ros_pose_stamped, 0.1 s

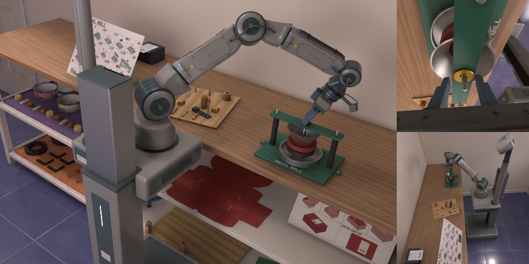R 427 -391 170, -9 46 -88, -98 -17 1, 43. Base. Camera -876 -844 929, 69 49 -53, 60 -80 4
pose: {position: {x: 0.4270, y: -0.3910, z: 0.1702}, orientation: {x: -0.742, y: 0.625, z: 0.188, w: 0.151}}
gripper: {position: 0.0433}
base: {forward: 0.0000, left: 0.0000, turn_left: 0.000}

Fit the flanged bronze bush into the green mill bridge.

pose: {position: {x: 0.4250, y: -0.3874, z: 0.1801}, orientation: {x: -0.742, y: 0.625, z: 0.188, w: 0.151}}
